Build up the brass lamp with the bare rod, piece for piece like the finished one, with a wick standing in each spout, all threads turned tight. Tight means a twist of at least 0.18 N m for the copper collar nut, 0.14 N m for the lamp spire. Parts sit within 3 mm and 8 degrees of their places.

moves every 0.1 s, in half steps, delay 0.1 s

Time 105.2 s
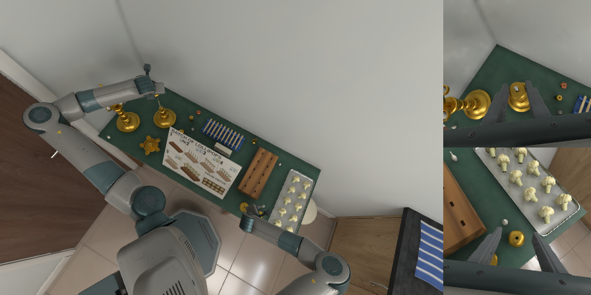C570 R582792257547587515531500405068e605682208 L433739408493587550599500514037e369664325

R501520494 L500640496e524530535
R501540494 L500624496
R500556496e501564494 L500604496
R499558498e501576490 L500576496
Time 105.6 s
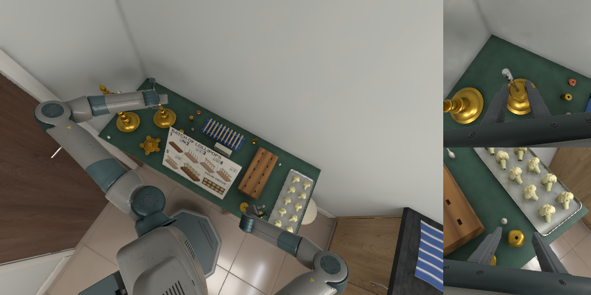C570 R582796257547587515531500405068e605685208 L433760408493586550599500514037e372669330

R500550496e504570483 L500554496
R501534497e501548490 L500532496
R501522497e500532493 L500520496
Re499516498 L498510497
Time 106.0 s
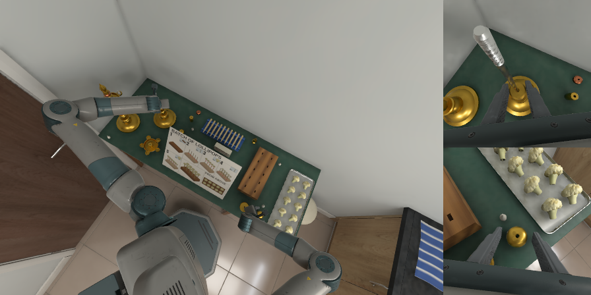C570 R582804257547587515531500405068e606695206 L433769408493587550599500514037e374671333

hold
hold
R498498497500500500460 L499498498500500500515
R498498497500500500460
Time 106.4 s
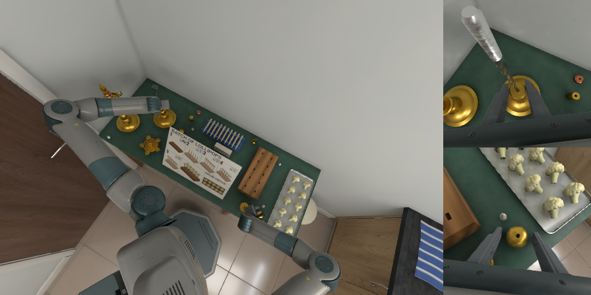C570 R582805257548587515531500405063e606697206 L433771408493587550599500514039e375671333

R499498498500500500460
R499498498500500500490
R499498498500500500490
R499498498502500499490
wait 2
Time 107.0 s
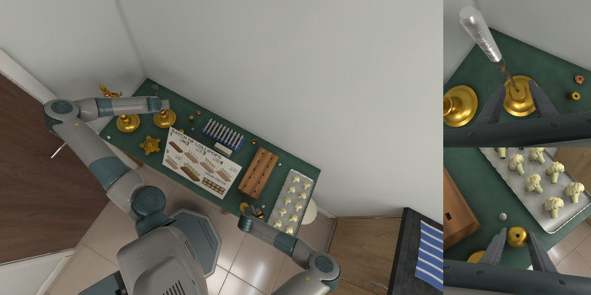C570 R582805257548587515531500405045e606697206 L433771408493587549599500514052e375672333

R499498498500500500500 L500496496
hold
hold
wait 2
R501492497 L499490494
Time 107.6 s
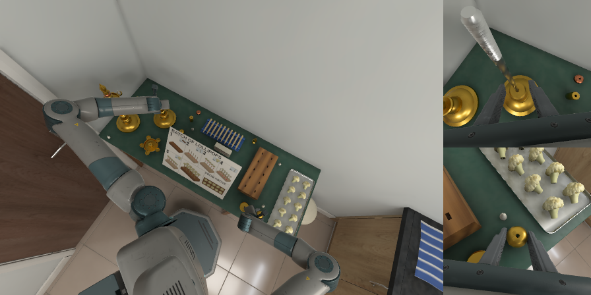C570 R582805257548587515531500405045e605697206 L433771408493587549599500514052e375671333

R501484497 L500480488
R500464496 L501464478
R498444497500502500500 L503446467
R497434495500514500500 L506426456
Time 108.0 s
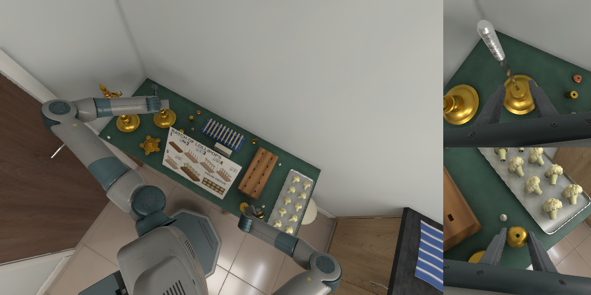C570 R582802257548587515531500405045e606696206 L433768407493587549599500514052e374671332

R496434493500526500500 L512414450
R486460492500538500500 L539428457e497496495
R477488493502540499500 L570452473
R478514495500532500500 L603490495
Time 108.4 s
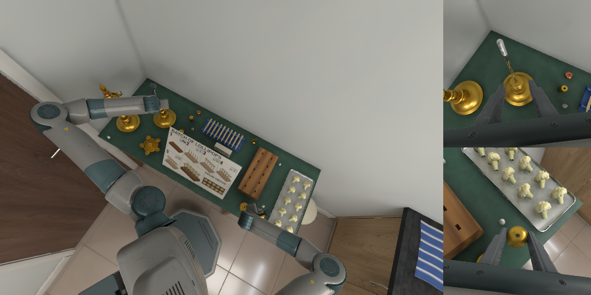C570 R581794256549587509518500402045e606690206 L436756400493587550599500514052e371667328

R486524497500520500500 L621518513
R493520497500510500500 L631538523
L636544527
L635546525
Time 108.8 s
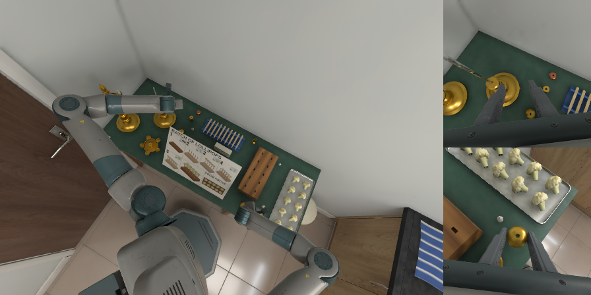C570 R579797256550587503506500400045e604695210 L454759402493587549599500514052e381673339

L631546525
L629546526
L626544526
L607536521
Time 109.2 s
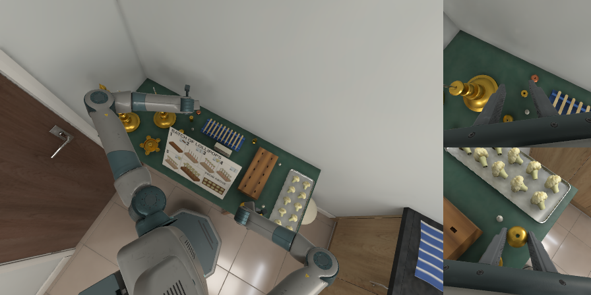C570 R579798256550587503506500400045e604696210 L475766407493587549599500514052e398683353

L579526515
L545512508
L520504502
hold
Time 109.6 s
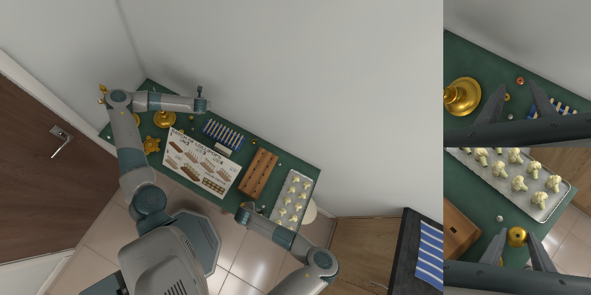C570 R579798256550587503506500400045e604696210 L487771410493587549599500514052e411690359

hold
hold
R502508499
R502518499
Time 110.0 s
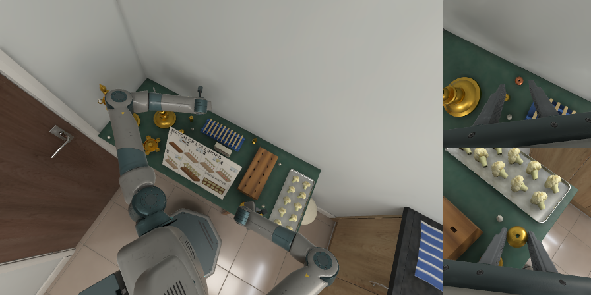C570 R579798256550587503506500400045e603696210 L488771410493587549599500514052e412690359

R499530498
R499534498
R499530498
R499522498
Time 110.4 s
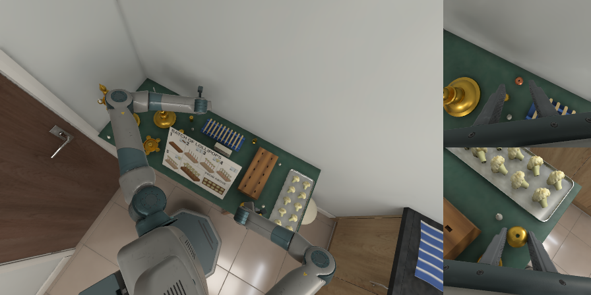C570 R579802256550587503506500400045e603699210 L488771410493587549599500514052e412690359

R499514498
R498508497502500499515
hold
hold
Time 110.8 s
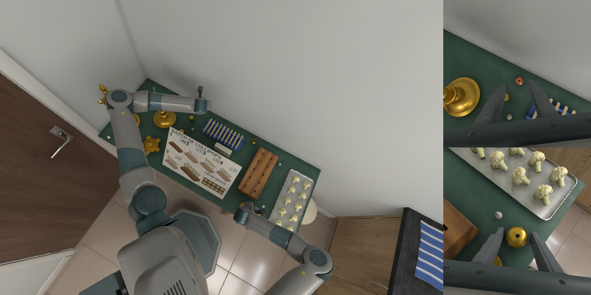C570 R579805256550587503506500400060e602701210 L488771410493587549599500514052e412690359

hold
R501500497
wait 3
R499490498 L500484496
R499480498 L500466496
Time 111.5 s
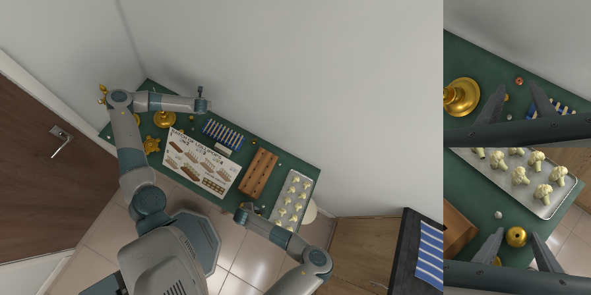C570 R579805256550587503506501400060e602701210 L488771410493587549599500514052e412690359

R499464498 L499430498
R501454497 L499394498
R507444496500502500500 L499366498
R515434493500504500500 L498358497
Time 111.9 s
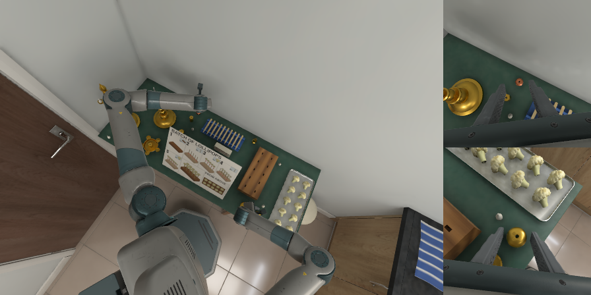C570 R579801256550587503506501400060e603699210 L488763410493587550599500514052e410689359

R540416489500508500500e521424473 L498380497
R560402487500508500500 L500412496
R564408486500508500500 L498448497
R551428487
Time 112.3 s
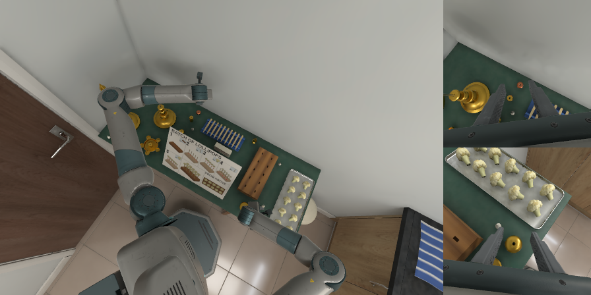C570 R584790255550587502503501400060e606688206 L488744410494587549599500514052e409686358

R531456490
L499494498
hold
hold
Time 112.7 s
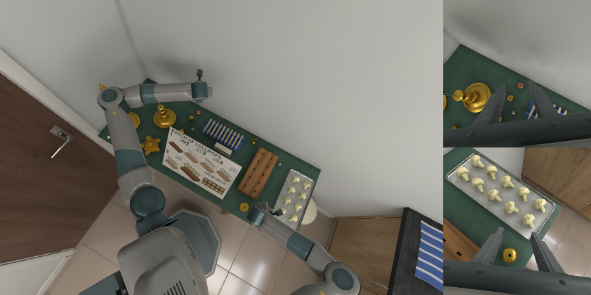C570 R590781254550587501501500400060e609680201 L488741410493587549599500514052e409685358

hold
R501498497500502500500
B492501500
R499498498 B479502500
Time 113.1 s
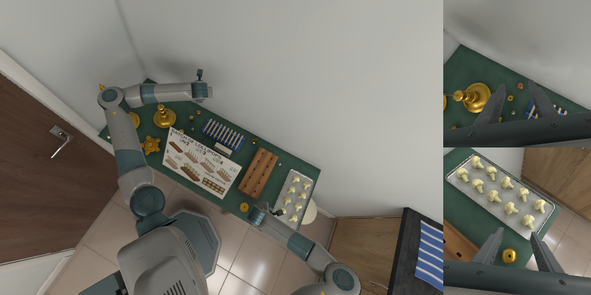C570 R591780254550587500500500400060e609680201 L488741410493587549599500514052e409685358

B464503500
B453504501
B443505501
B438505501
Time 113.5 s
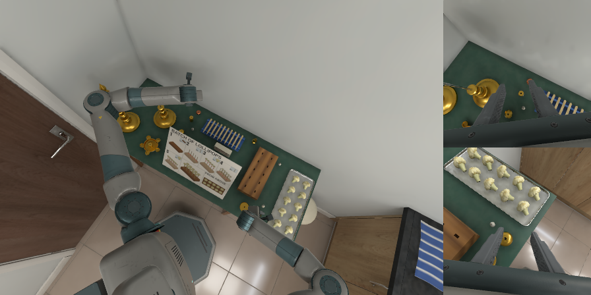C570 R576780247550587500500500400060e597680196 L473741403493587549599500514052e396685352

B438505501
B443505501
B450504501
B460503500
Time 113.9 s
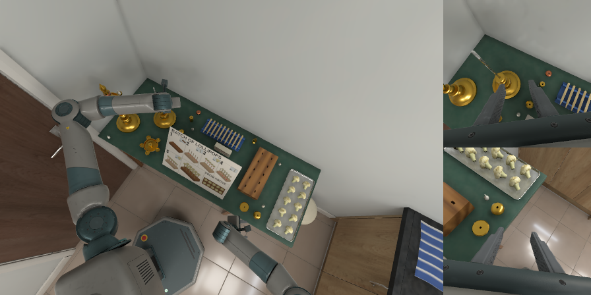C570 R553780237550587500500500400060e574680185 L449741392493587550599500514052e373685342

B474502500
hold
hold
hold
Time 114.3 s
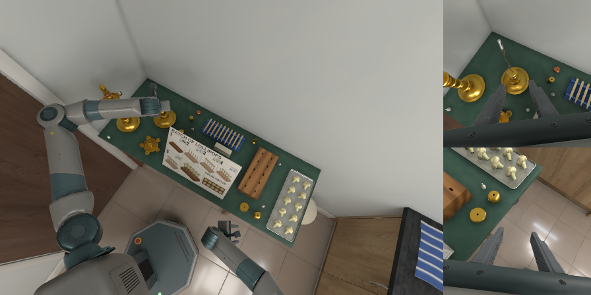C570 R544780233550586501500500400060e563680180 L440741388493587550599499514052e363686337

hold
hold
hold
hold
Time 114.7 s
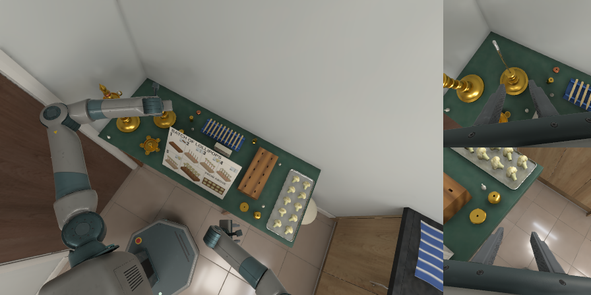C570 R545780234550587500500500400060e563680180 L442741389493587549599500514052e363685337

hold
hold
hold
hold
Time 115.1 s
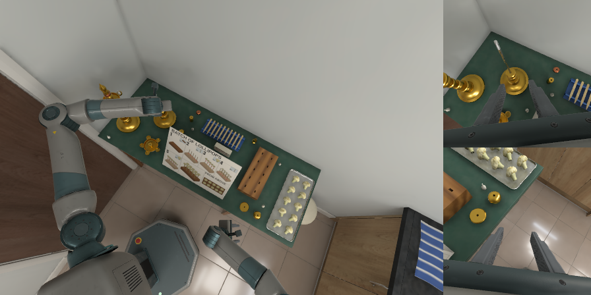C570 R545781234550587500500500400060e563680180 L442741389493587549599500514052e363685337

hold
hold
hold
R509490495500498500500 L505486492500502500515
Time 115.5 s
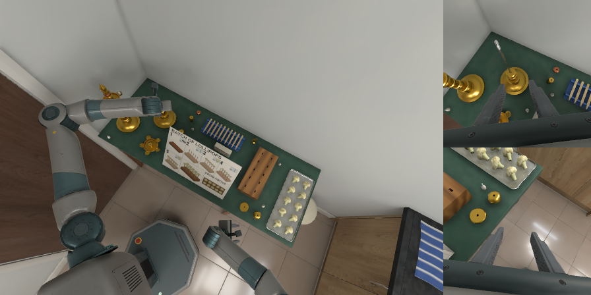C570 R545780233550587500500500400060e563680180 L441741389493587549599500514052e363685337

R521478492500496500500 L510472487500504500500
R543452485500488500500 L521444477500508500500
R565428479500482500500 L534424467500512500500
R585408474500476500500 L558414453500518500500
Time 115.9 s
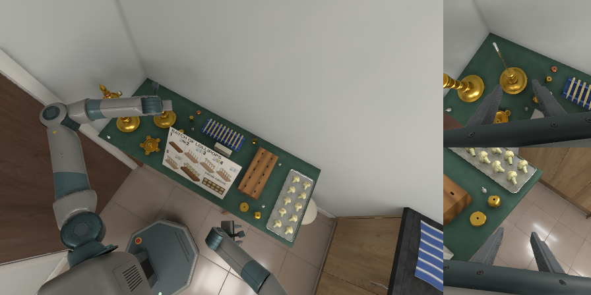C570 R549777233550587502504500400060e564677178 L443737387494587549599500512067e364685337

R597396471500472500500 L581420441500522500500
R602392470500468500500 L606436432500524500500
R603390469500466500500 L622454427501524502500
R603388469500464500500e502422362 L633470425501526502500
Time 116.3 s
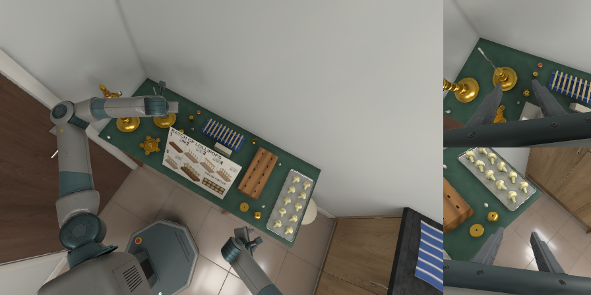C570 R564761228549587509519500402060e568664160 L456725379500587550600500500067e371686340

R603386469500464500500e494426365 L637480425500526500500
R603386469502466499500e488438374 L640490426500528500500
R602386470502466499500e483446381 L640496426500530500500e627510516
R600390471502468499500 L640500423502530499500e626510510
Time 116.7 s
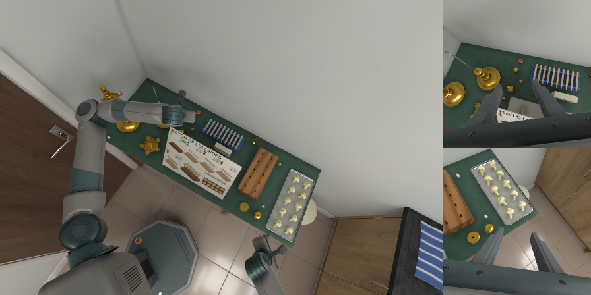C570 R580744224546587518537500407060e568652139 L478722368507587549599500486067e390689345

R595394472502472499500 L639502421502530499500e623508504
R577414476500478500500 L639504417502532499500
R557436482500484500500 L637504413500532500500
R532462487 L632504409500532500500e616492490
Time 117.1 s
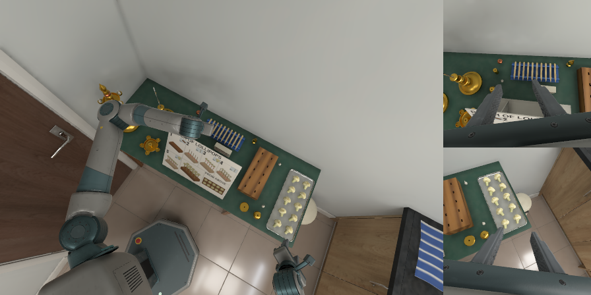C570 R594729221543587525550500414060e565646123 L500723356515586548595500470067e409690346

L628506403499532498500e613484485
L622504397499532498500
L618504390499534498500
L612504384500534500500
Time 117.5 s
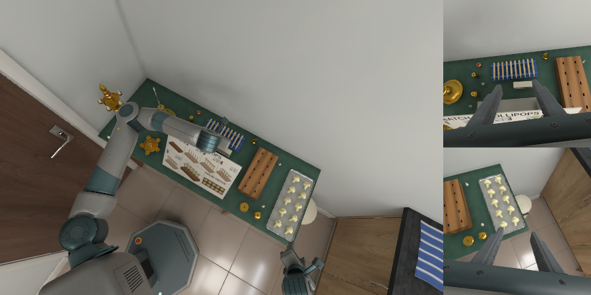C570 R597726220542587526553500415060e565645119 L520724342523587544589500454067e427688344

R499498498 L607506380502534499500
L601506374502534499500e607504460
Re502502503 L595506371499534498500e601504459
L590506367499534498500e599504455
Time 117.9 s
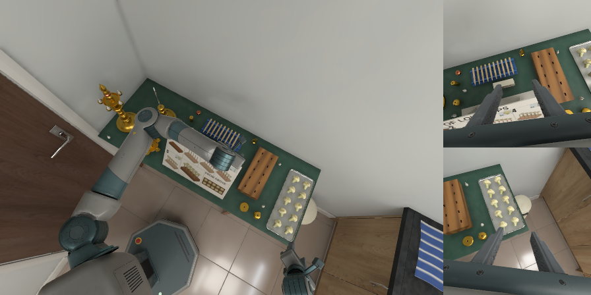C570 R597725220542587526553500415060e565645119 L537725323530587540579501439067e444689339

L583508364499534498500e598506449
L581506361499534498500e599508444
L577508358499532498500e595506441
L573520359500532500500e592512439
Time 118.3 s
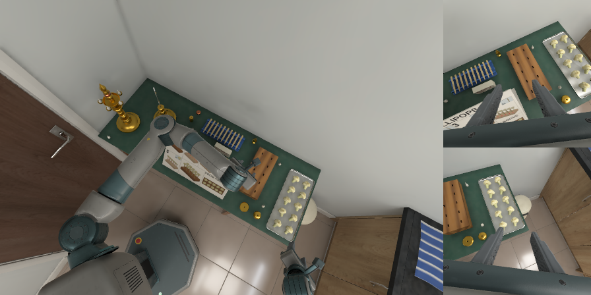C570 R597725220542587526553500415060e565645119 L551727303537587534567500426067e460689332

L571530360500532500500e586518438
L570542365500532500500e583526433
L569556371499532498500e576536432
L565574380499532498500e563546438
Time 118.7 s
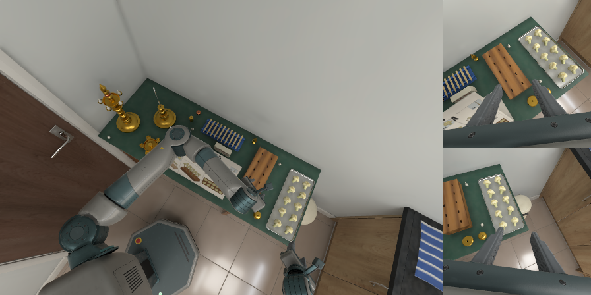C570 R597725219542587526553500415060e565645119 L562732281541587527553501415067e474691322

L559590393499530498500e553554441
L550610410499530498500e534570453
L541626430499528498500e518588461
L532638450499528498500e503598470
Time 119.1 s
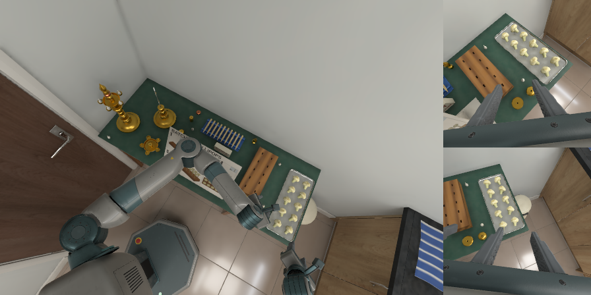C570 R597726219542587526553500415060e565645119 L572746265545587520539501408067e483699313

L525644464501528497500e493596476
L521648473501526497500e486590481
L519646477499526498500e484582482
L515642482499522498500e486574481
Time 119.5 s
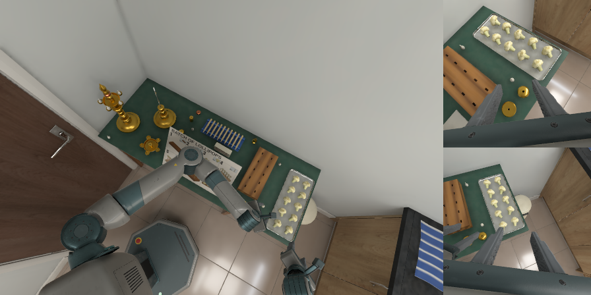C570 R597726219542587526553500415060e565645119 L577769258548587513525501403067e483713309

L509630485499520498500
L504606491
L501578497499508498500
L498546501500504500500
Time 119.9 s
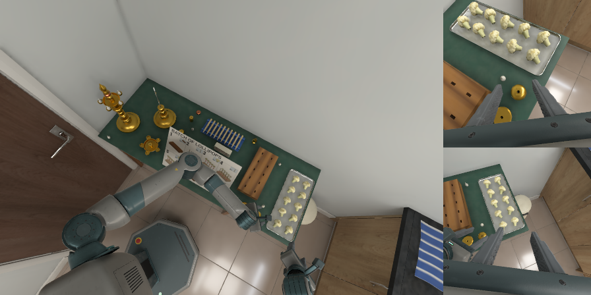C570 R597726219542587526553500415060e565645119 L579789256549587508515500401067e481724306

hold
hold
L497500499
hold
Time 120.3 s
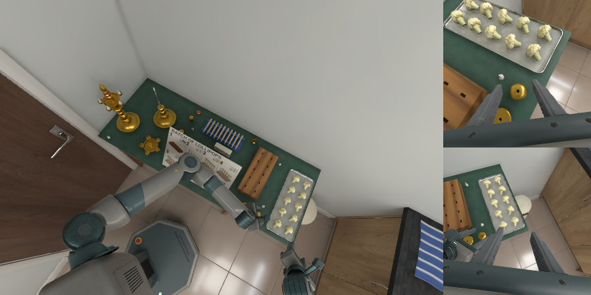C570 R597726219542587526553500415060e565645119 L579793256549587507514500401067e480727305

hold
hold
hold
R495496503 L495498503
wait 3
R496498500
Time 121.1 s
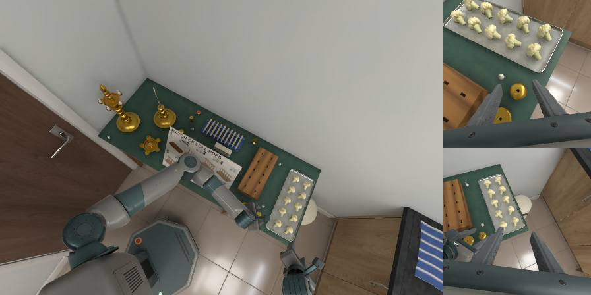C570 R597725220542587526553500415060e565645120 L579793256549587507514500401067e480727305

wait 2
L498506501
L498518501
L498540501
L498556501
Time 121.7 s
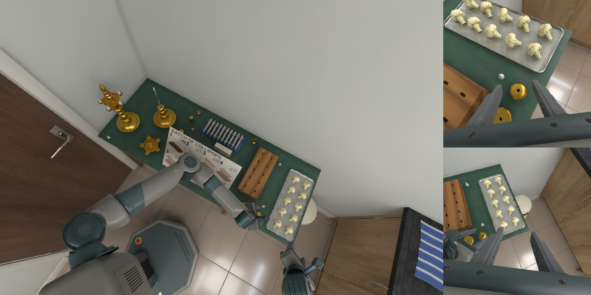C570 R597725220542587526553500415060e565645120 L579794256549587507514500401067e480727305

L497558502
L497548502
L497532499
L497520499
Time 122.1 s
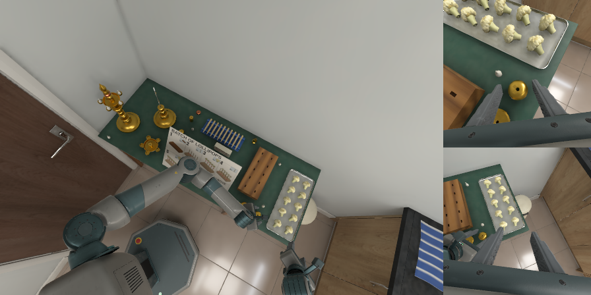C570 R597726220542587526553500415060e565645120 L579802256549587507514500401067e479732303

hold
hold
hold
L498498501499500498460
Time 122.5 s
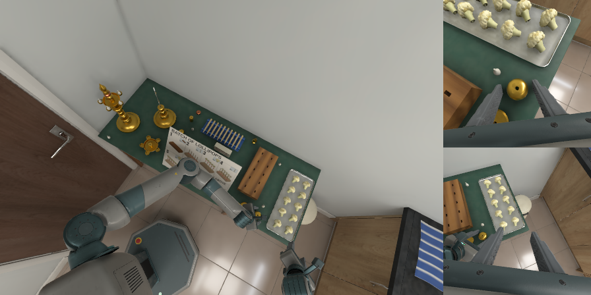C570 R597725220542587526553500415060e565645120 L579805256549587507514500401067e478733302

L498498501499500498460
L498498501500500500460
L497498499500500500490
L497498499500500500490
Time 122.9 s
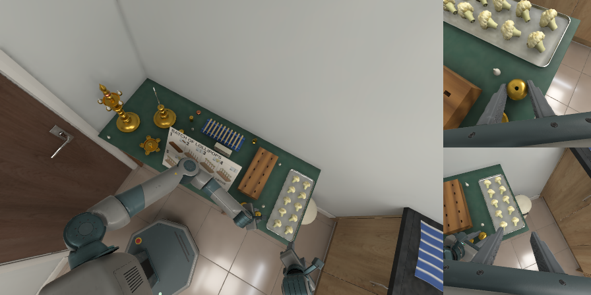C570 R597725220542587526553500415060e565645120 L579805256550587507514500401045e478734302

L497498499500500500490
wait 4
L497490499
L496480500
L497458502e508476509
L497436502502498499500e509464515
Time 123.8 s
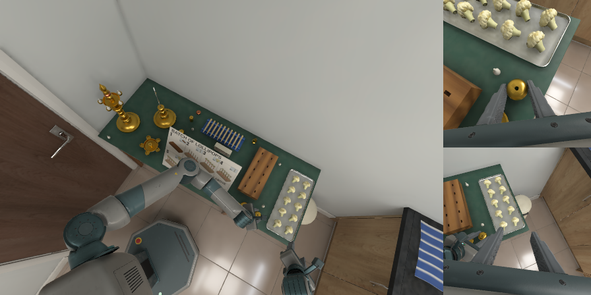C570 R597726220542587526553500415060e565645120 L579805256549587507514500401045e478733302

L496414505502494499500e512456516
L491400508500490500500e512452519
L487384513500486500500e511446521
L483372518500482500500e511442521
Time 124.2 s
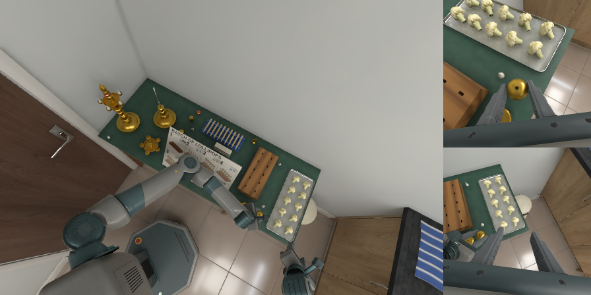C570 R597725220542587526553500415060e565645120 L579794257549587509517500401045e480727305

L480358521500480500500e514432522
L477350524500478500500e514428519
L474348526500476500500e513422520
L468348532500474500500e510422520
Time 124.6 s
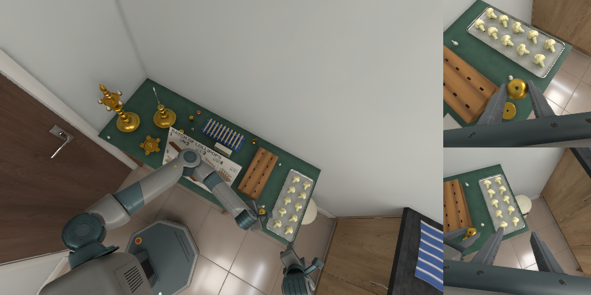C570 R597726220542587526553500415060e565645120 L576773260548587513526500404045e481718309

L458354542500472500500e501424525
L448360553500472500500e491428531
L436374568500472500500e477434540
L424386579500472500500e464440548
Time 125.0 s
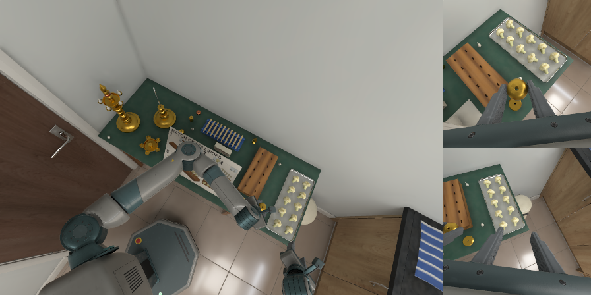C570 R597726220542587526553500415060e565645120 L571751265546587520540500408045e482706313

L411404592500472500500e445450560
L403420602500470500500e434440564
L397436608500470500500e416440573
L392448611501470502500e405428575
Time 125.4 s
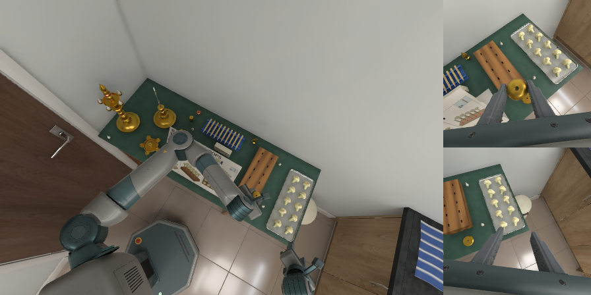C570 R597726220542587526553500415060e565645119 L559735278543586526553500415045e474697322

L389460613501470502500e398432570
L387470614501468502500e391450567
L388476616498468501500e387468560
L386484617498468501500
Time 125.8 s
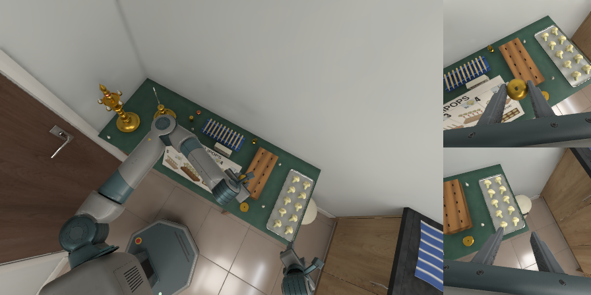C570 R597725220542587526553500415060e565645119 L542728295538586533566500424045e459687333

L386484617500468500500
L387484614501468502500
L386484612501468502500
L388486611501468502500e382496530
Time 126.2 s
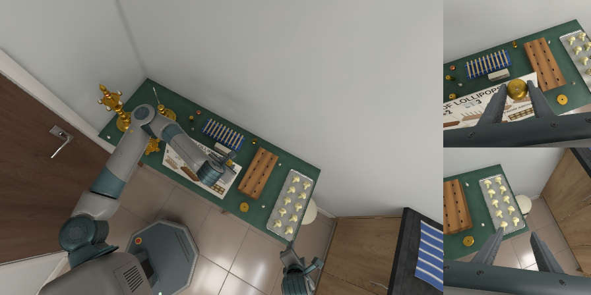C570 R597725220542587526553500415060e565645120 L525726314532586539577499437045e440685341

L388484611500468500500e379496525
L389484613500468500500e378492519
L387484614500468500500e379494513
L388484611500468500500e380494508
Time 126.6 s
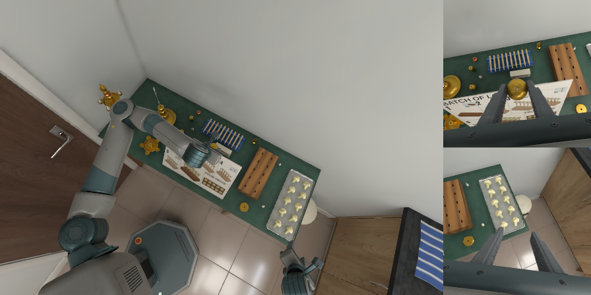C570 R597725220542587526553500415060e565645120 L508724331525587543587500451045e420684345

R499498498 L388484611500470500500e386498502
L387484610501470502500e390494497
L388484611503470501500
L387484610503470501500
